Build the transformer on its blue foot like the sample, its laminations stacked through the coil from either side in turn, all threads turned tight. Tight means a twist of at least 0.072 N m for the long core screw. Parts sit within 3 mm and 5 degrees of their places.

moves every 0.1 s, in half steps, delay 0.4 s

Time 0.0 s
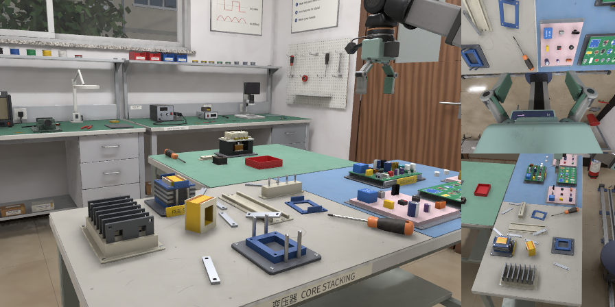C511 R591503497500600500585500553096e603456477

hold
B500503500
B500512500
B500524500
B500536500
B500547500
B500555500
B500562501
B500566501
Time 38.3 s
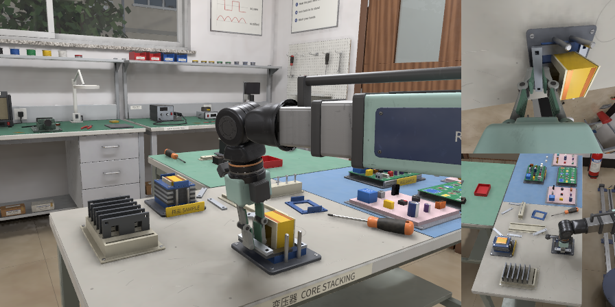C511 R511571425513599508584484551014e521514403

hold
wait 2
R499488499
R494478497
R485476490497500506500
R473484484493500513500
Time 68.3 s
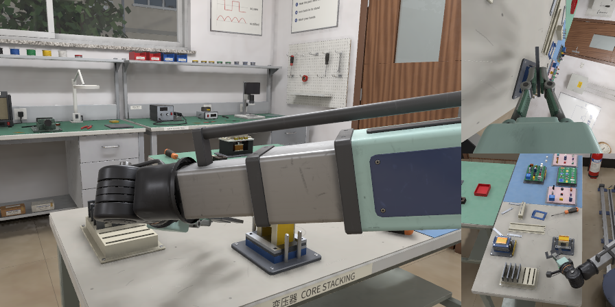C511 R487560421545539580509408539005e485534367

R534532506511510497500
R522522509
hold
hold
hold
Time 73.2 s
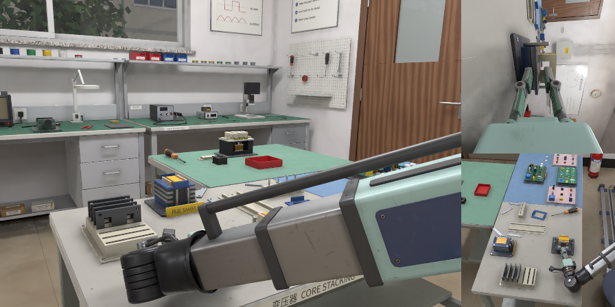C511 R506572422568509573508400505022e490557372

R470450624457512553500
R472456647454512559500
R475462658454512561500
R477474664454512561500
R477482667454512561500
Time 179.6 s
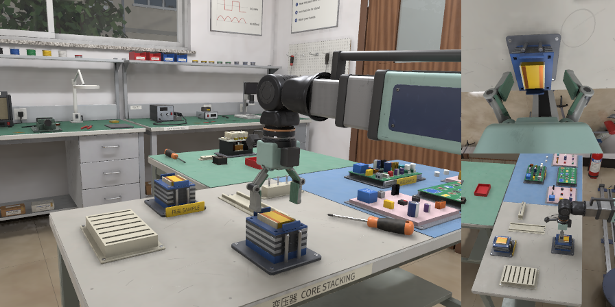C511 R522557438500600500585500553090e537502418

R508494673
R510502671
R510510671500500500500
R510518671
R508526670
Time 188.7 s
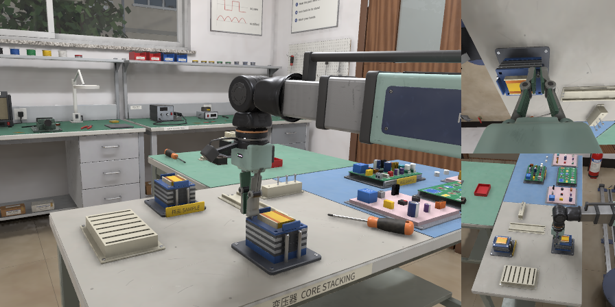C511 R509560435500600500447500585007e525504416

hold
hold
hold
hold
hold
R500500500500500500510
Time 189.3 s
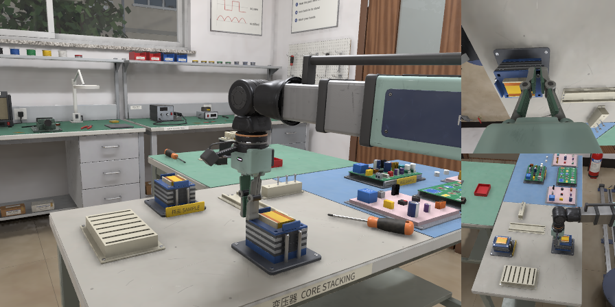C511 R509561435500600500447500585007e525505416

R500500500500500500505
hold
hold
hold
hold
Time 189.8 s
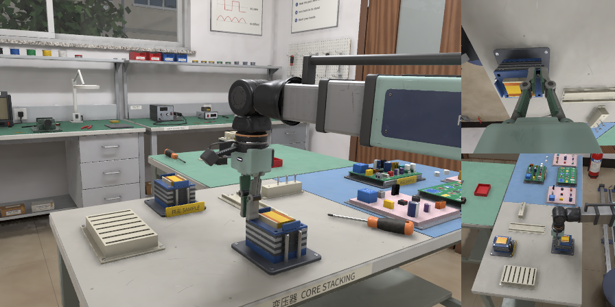C511 R509561435500600500447500585007e525505416

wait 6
R500482500
R501464501
R504456516500502500500
R509460536500504500507
R517470572500512500500
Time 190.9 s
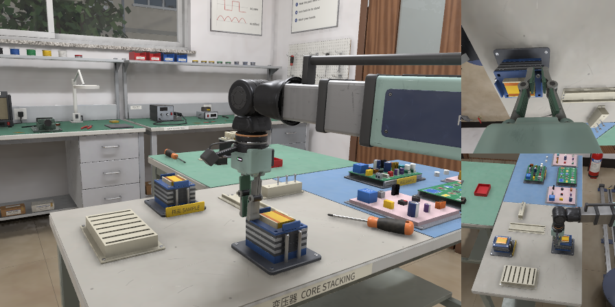C511 R509561435500600500447500585012e525505416

R525480604500518500500
R534490634500522500500
R537498651500524500500
R541504661500526500500
R541508663500526500500
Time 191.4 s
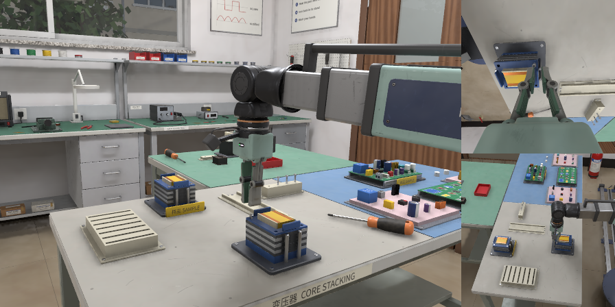C511 R510554440500600500449500586016e526499420

R542510665500526500500
R542512665500524500500
R542514665501524499500
R542514665501524499500
R541514663501526499500
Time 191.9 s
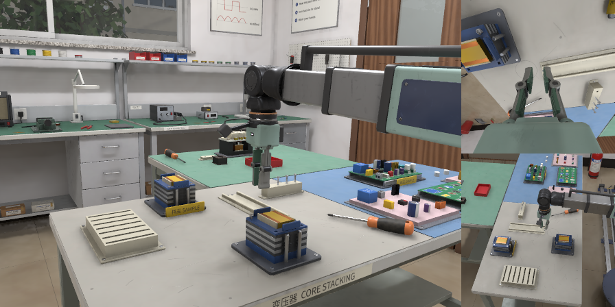C511 R518553469500600500464500593019e530498447

R541514663501526499500
R540514653500526500500
R536514641500524500500
R529512614501518501500
R521508582503512500500
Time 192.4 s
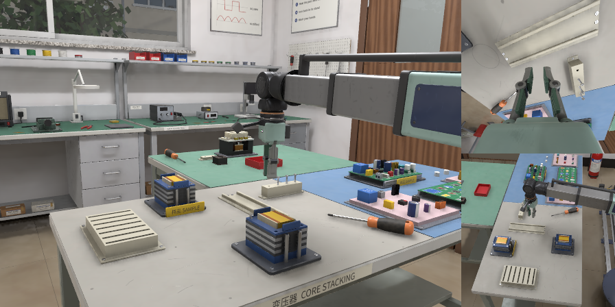C511 R526556502500600499481501598019e536500479

R513504548
R505502523
hold
hold
hold
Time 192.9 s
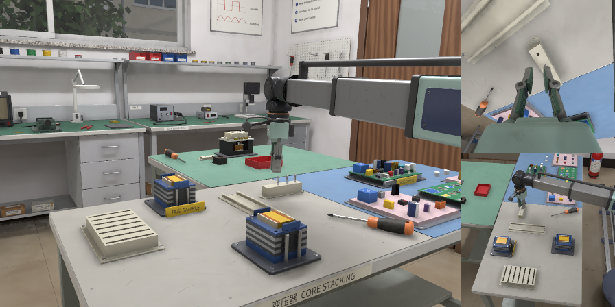C511 R534559528500600500496500600019e542503505

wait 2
R500512500
R500526500
R500536500
R500536500
R500524500
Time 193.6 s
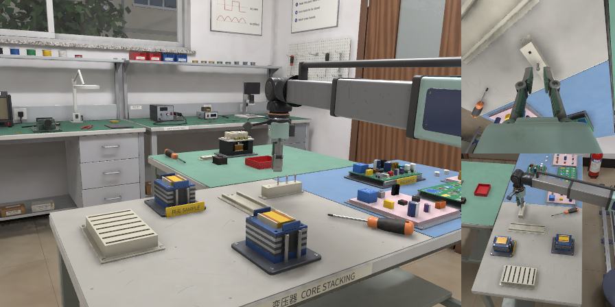C511 R534559531500600500497500600019e542503507

hold
hold
R500502500500500500480
hold
hold
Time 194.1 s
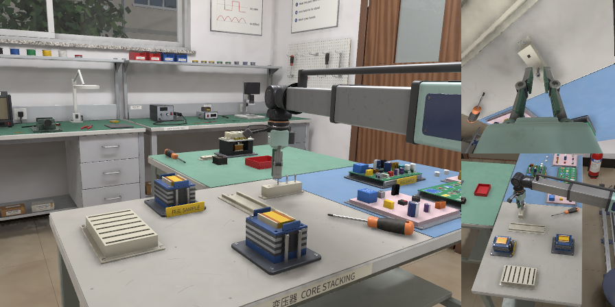C511 R534565531500600500497500600019e542508507

hold
hold
hold
R500482500
R500464500
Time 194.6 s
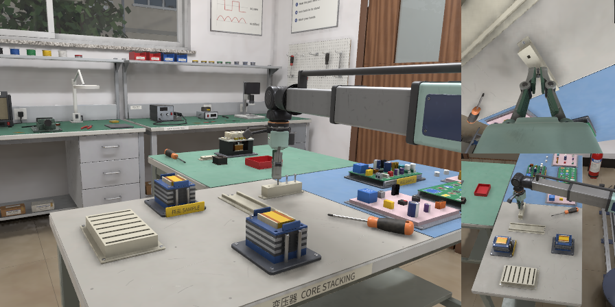C511 R534565531500600500497500600007e542508507

R499448499
R499444496
R499448487
R498456472499498499500
R494462448500494500500
R491466422500488500500
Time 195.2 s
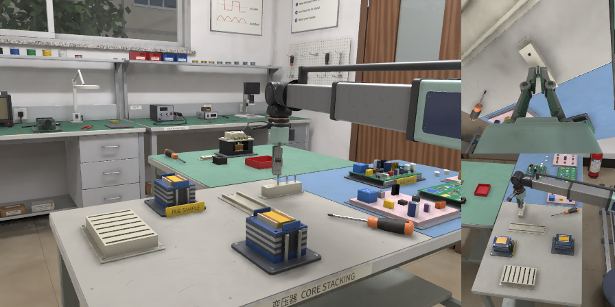C511 R534561531500600500497500600007e542505507

R486466391500484500500
R484468365499480501500
R483470347499478501500
R482472337500478500500
R480476330500478500500
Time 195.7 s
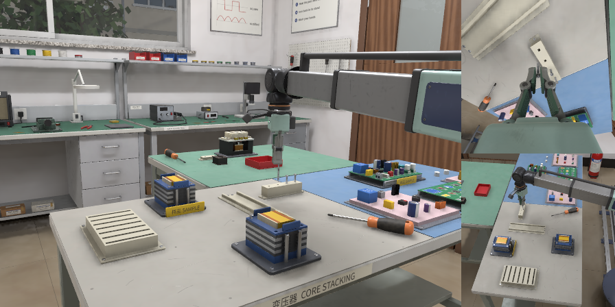C511 R533552524500600500494500600007e541497500

R480480330499478499500
R480480330497478500500
R480480330497478500500
R480482330499478501500
R479486328500478500500
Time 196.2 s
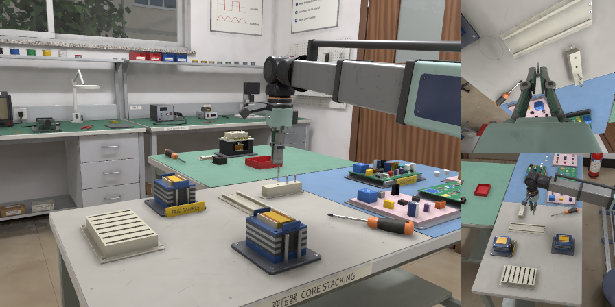C511 R529546495500600501480499598007e539492471

R480488330500478500500
R480488330500478500500
R482492337499478501500
R483498350497478500500
R485504372497482500500
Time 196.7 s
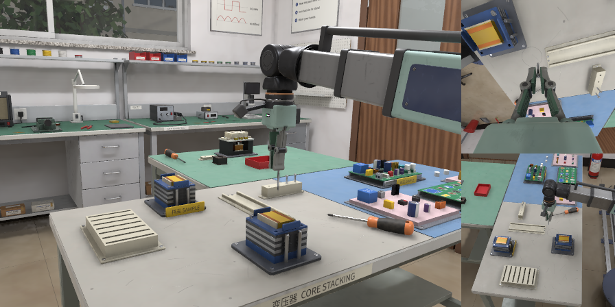C511 R525542460500600500465500594007e537489439

R488510395497486500500
R491518425499490501500
R494524450
R496530473
R499532487
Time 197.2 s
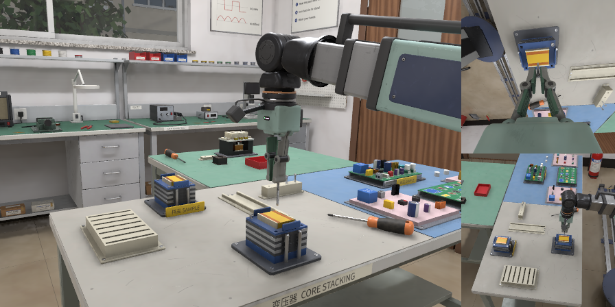C511 R521541429500600500451500587007e536489409

R500526497
hold
hold
R500502500
hold
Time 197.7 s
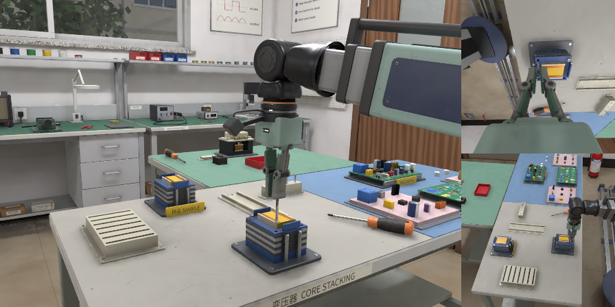C511 R519546418500600500447500585007e536493400

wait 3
R500502500503500500500
R500506500
R500510500
R500514500
R500516500
R500516500
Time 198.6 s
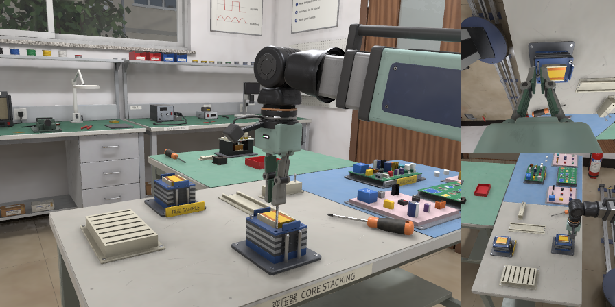C511 R519548418500600500447500585007e536494400

R500514500
R500514500
R500514500
R500516500
R500516500
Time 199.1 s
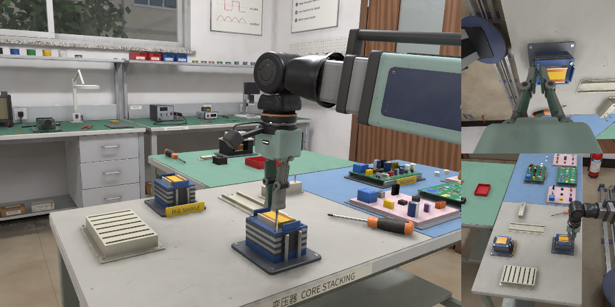C511 R519550418500600501447499585007e536496399

R500516500
R500516500
R500516500
R500514500
R500514500
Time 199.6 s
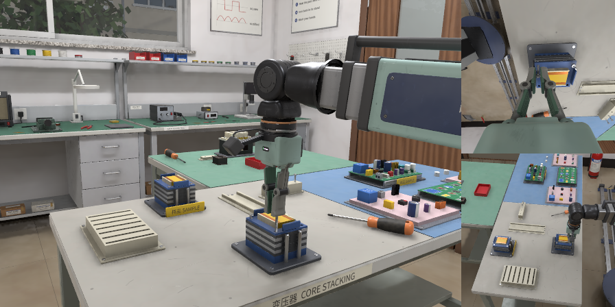C511 R519553418500600501447499585007e536499399

R500516500
R500516500
R500516500
R500514500
R500514500
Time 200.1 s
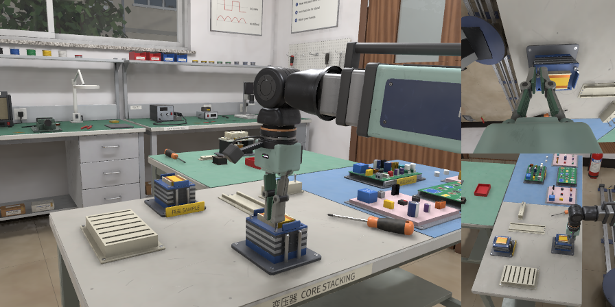C511 R519556418500600501447499585007e536501399

R500516500
R500516500
hold
hold
R500500500
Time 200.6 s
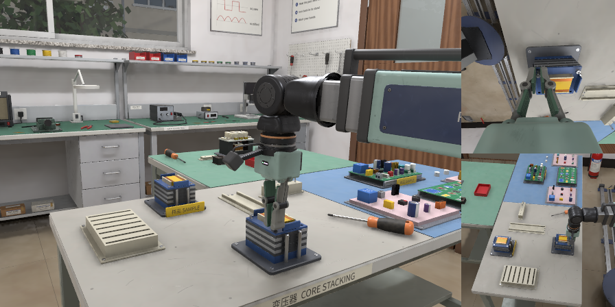C511 R519560418500600501447499585007e536504399

hold
hold
hold
hold
hold
R500500500500500500510
R500500500500500500505
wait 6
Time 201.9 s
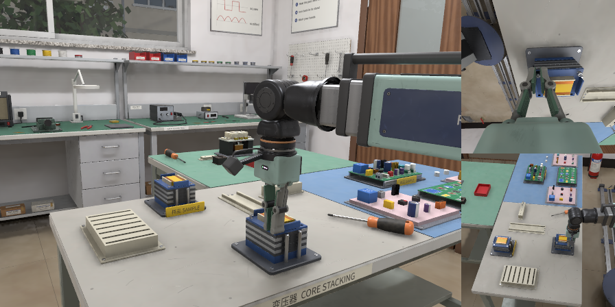C511 R519561418500600501447499585007e536505399

hold
hold
R500482500
R500466503
R503458514
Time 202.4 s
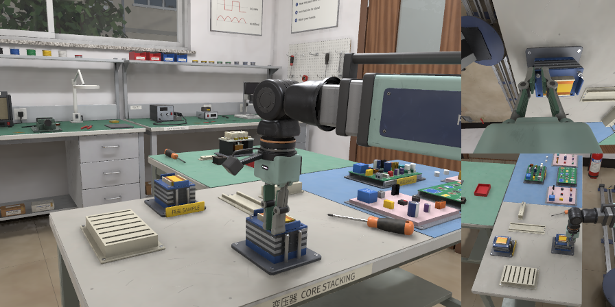C511 R519561418500600501447499585012e536505399

R507462533
R513470565500504500500
R520478598500506500507
R525488626500510500500
R530494646500510500500
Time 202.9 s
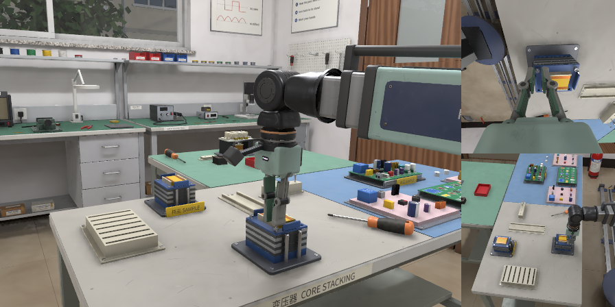C511 R519556419499600501447499585012e536502399

R531500656500510500500
R531504659500510500500
R531506659500510500500
R531508659501510499500
R533508660501510499500
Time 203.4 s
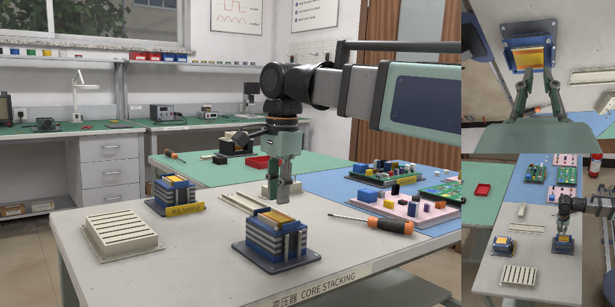C511 R524553440499600500452499588019e538498417

R533510660501510499500
R534512659500510500500
R533512658500510500500
R531512659500510500500
R531510659501510499500
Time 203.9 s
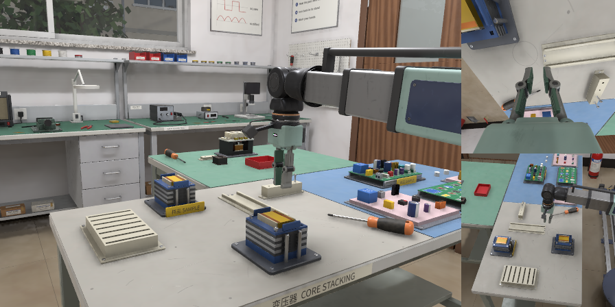C511 R531554472499600500458500591019e541499447

R531512659501510499500
R531512656501510499500
R530512649500510500500
R527510635500510500500
R522508609
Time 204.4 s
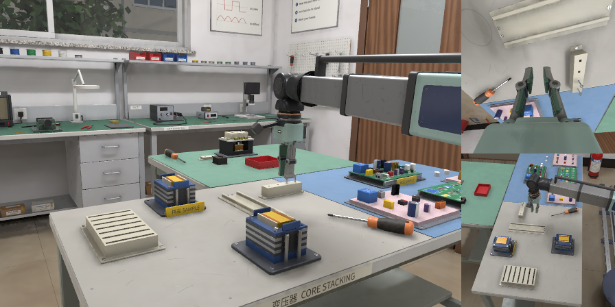C511 R537556504500600500464500593019e546501478

R516506579
R510504548501502499500
hold
hold
hold
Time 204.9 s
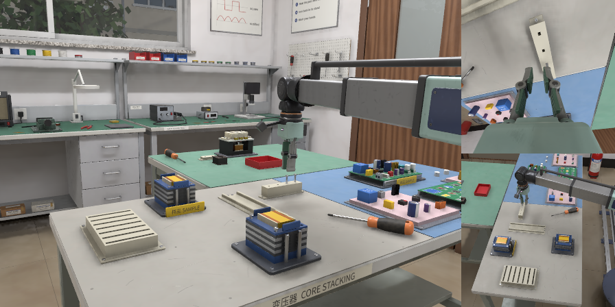C511 R543559532500600499470500595019e550502506

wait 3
R500512500
R499526499
R499536499
R500536500
R500524500
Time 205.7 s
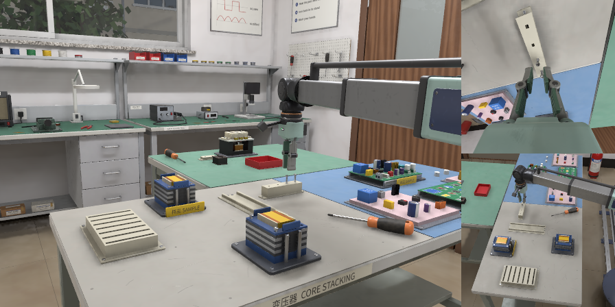C511 R544559536500600500471500596019e551503512

hold
hold
R500502500500500500480
hold
hold
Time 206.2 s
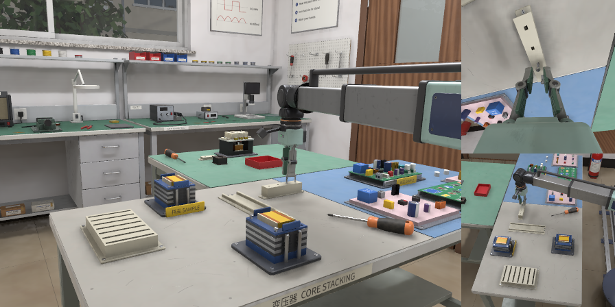C511 R544564536500600500471500596019e551508512

hold
hold
hold
hold
hold
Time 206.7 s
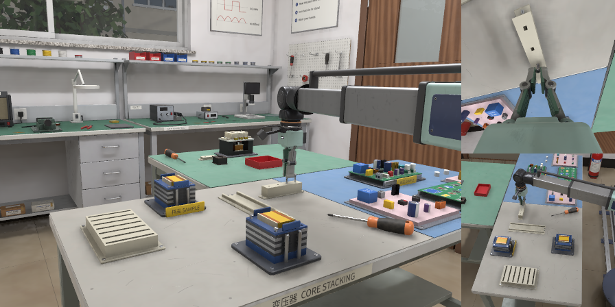C511 R544565536500600500471500596008e551508512

R500480500
R500460500
R500442497
R499438490
R495440469500498500500
R488446442500496500500
R479452403500492500500
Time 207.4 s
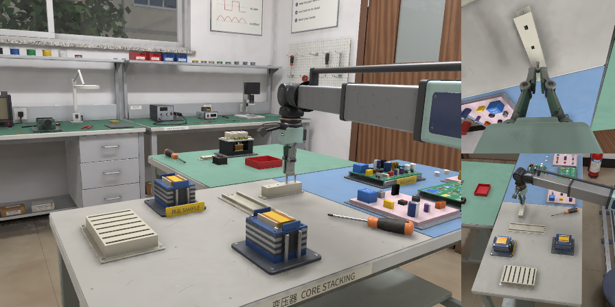C511 R544562536500600500471500596007e551506512

R474456372500488500500
R470462348499486501500
R467466337499486501500
R467470334499488501500
R466474333500488500500
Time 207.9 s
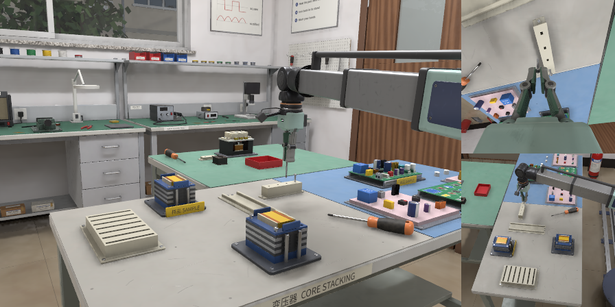C511 R542550526500600500468500595007e549496504

R466478333500486500500
R465480331500486500500
R468482331497486500500
R468486331497486500500
R469492338497486500500
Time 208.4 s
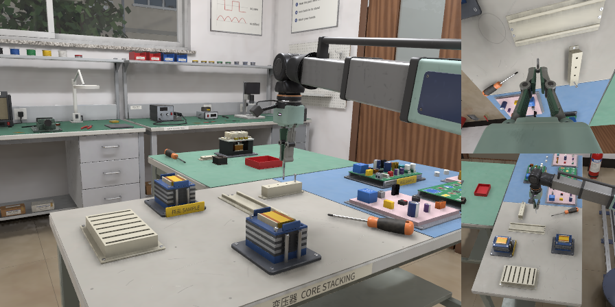C511 R535544493500600501460499592007e545490473

R469498350500488500500
R475510377500490500500
R482522409
R490534446499496501500
R495540474
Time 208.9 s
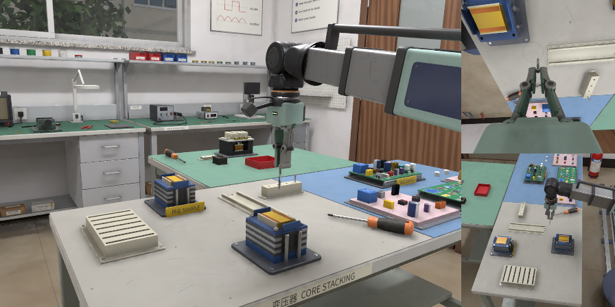C511 R528541460500600500451500587007e540488441

R497532491
hold
hold
hold
hold
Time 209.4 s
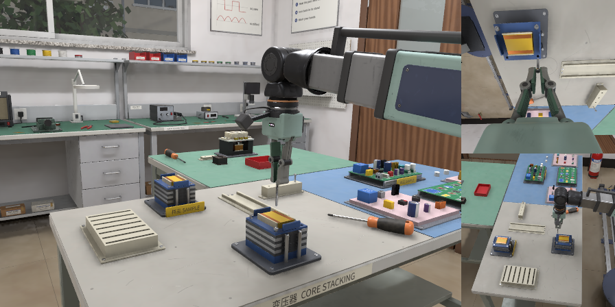C511 R525546445500600500448500585007e538492424

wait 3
R501502499
R501506499
R501510499
R500514500
R500514500
R500516500
R500516500
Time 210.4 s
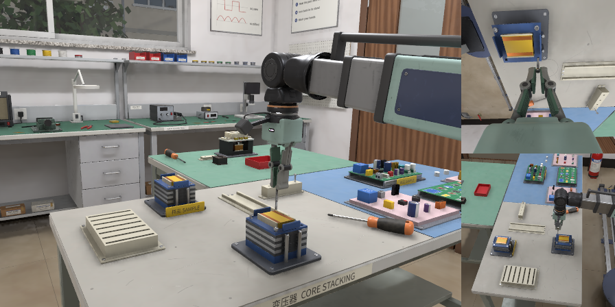C511 R525548445500600500448500585007e538494424

R500516500
R500516500
R500516500
R500516500
R500514500
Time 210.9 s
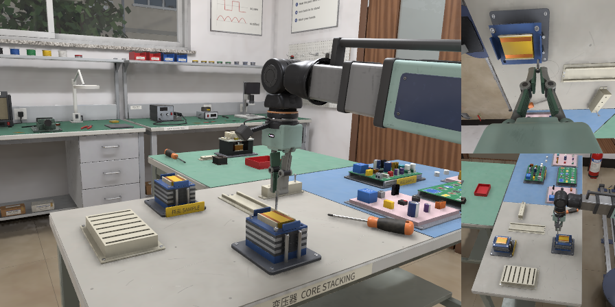C511 R525551445500600500448500585007e538497424

R500514500
R500516500
R500516500
R500516500
R500516500
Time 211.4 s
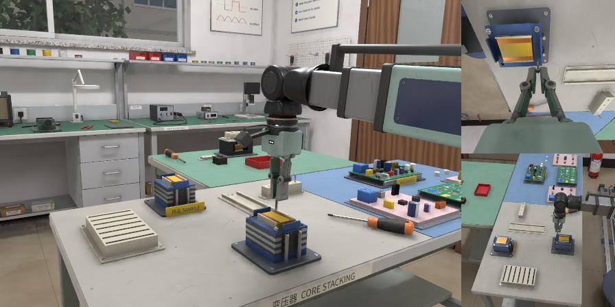C511 R525554445500600500448500585007e538499424

R500516500
R500514500
R500514500
R500514500
R500516500
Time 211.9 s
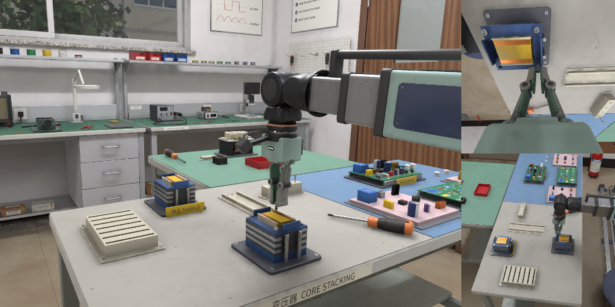C511 R525558445500600500448500585007e538502424

R500514500
R500510500
hold
R500500500
hold
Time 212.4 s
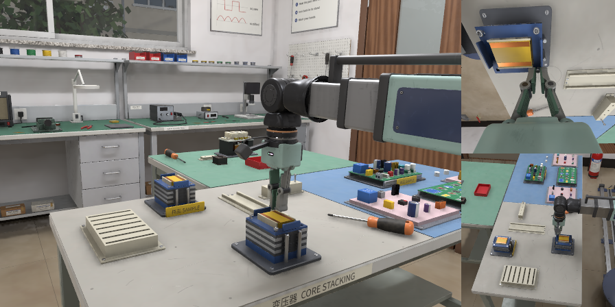C511 R525561445500600500448500585007e538504424

hold
hold
hold
hold
R500500500500500500510
R500500500500500500505
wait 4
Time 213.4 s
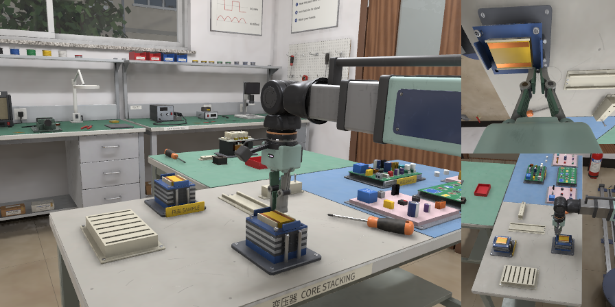C511 R525561445500600500448500585008e538505424

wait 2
R500482500
R500466503
R504456516
R509460536500502500507
R519470571500506500500
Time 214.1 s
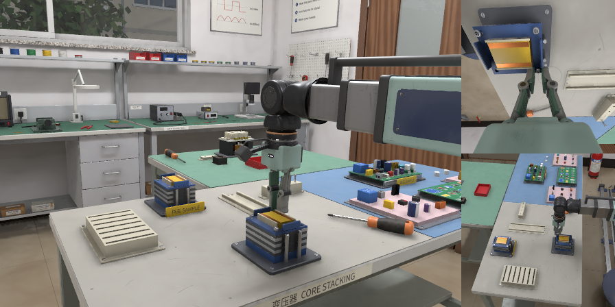C511 R525561445500600500448500585012e538505424

R528480604500508500500
R536490632500510500500
R540498651500512500500
R543504659500514500500
R542508662500514500500
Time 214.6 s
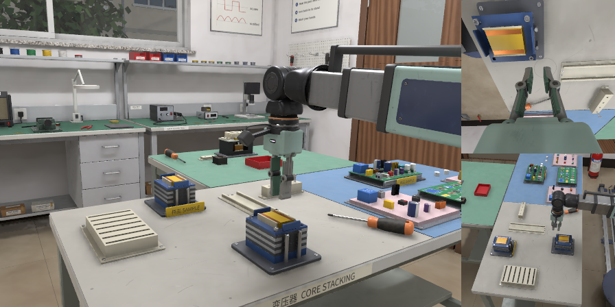C511 R527554451500600500449500586019e539499428

R544510663501512499500
R544512663501512499500
R545514662501512499500
R545514662500512500500
R544514661500512500500
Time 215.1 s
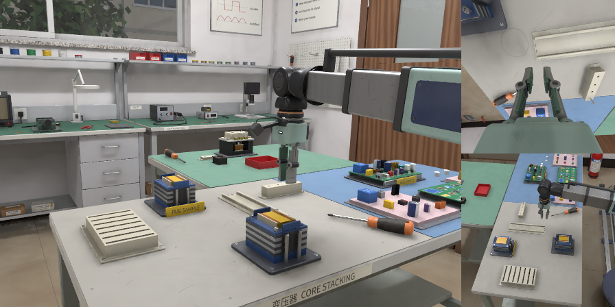C511 R535554482499600499456500590019e544498456

R542514662500512500500
R540514653501514499500
R539512641501512499500
R531510612501510499500
R523508584
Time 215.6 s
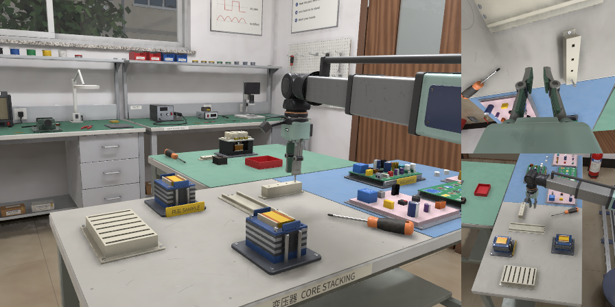C511 R544556514500600499464501593019e551501487

R515506550
R507502524
hold
hold
hold
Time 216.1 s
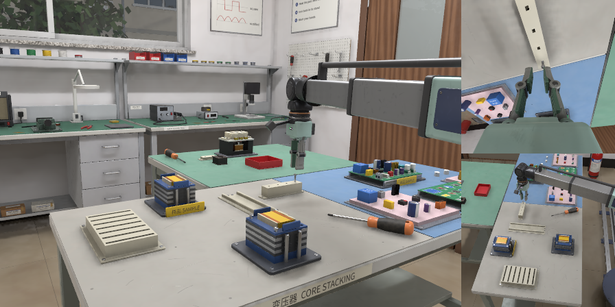C511 R551559538500600499471501596019e556503513

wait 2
R500514500
R500526500
R500536500
R500536500
hold
R500514500
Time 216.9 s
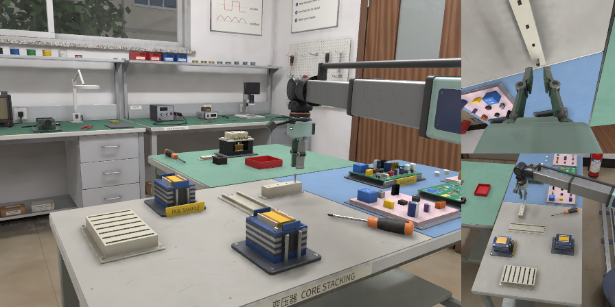C511 R552559540500600500471500596019e557503516

hold
R500502500500502500480
hold
hold
hold
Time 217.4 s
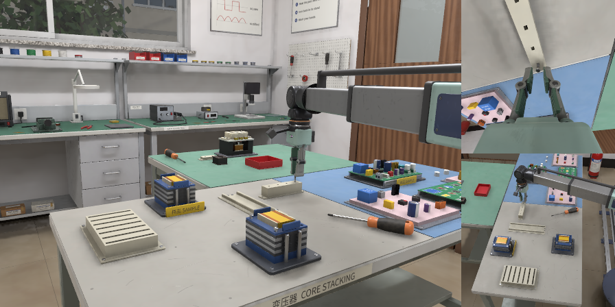C511 R552565540500600500471500596019e557508516

hold
hold
hold
hold
R500482500
